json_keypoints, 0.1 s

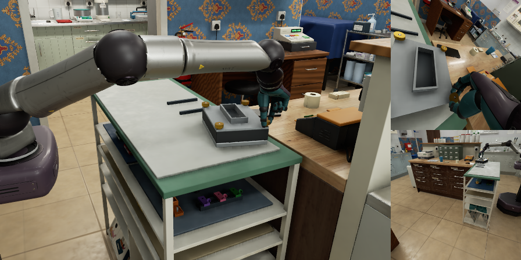R 730 -62 940, -1 0 -100, 74 67 -1, 17, tips 14 31 124, 24 62 125, 7 63 125, -10 40 63, -21 39 57. Base. Camera 217 -825 1294, 33 86 -40, 93 -35 2
{"arm": {"points": [732.0, -62.2, 1060.4, 716.6, -74.5, 940.6, 744.1, -49.8, 940.2], "thumb": [14.2, 30.6, 123.6], "index": [23.9, 62.1, 124.6], "middle": [6.6, 62.9, 124.7], "ring": [-9.7, 40.0, 63.4], "little": [-21.2, 39.1, 56.9]}, "base": [0.0, 0.0, 0.000]}

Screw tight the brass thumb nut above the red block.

{"arm": {"points": [729.6, -62.0, 1060.7, 719.0, -64.0, 940.7, 740.1, -59.1, 940.7], "thumb": [17.5, 49.4, 116.8], "index": [21.8, 54.0, 121.9], "middle": [5.5, 53.6, 120.9], "ring": [-9.7, 40.0, 60.4], "little": [-20.2, 40.1, 54.4]}, "base": [0.1, 0.0, 0.000]}
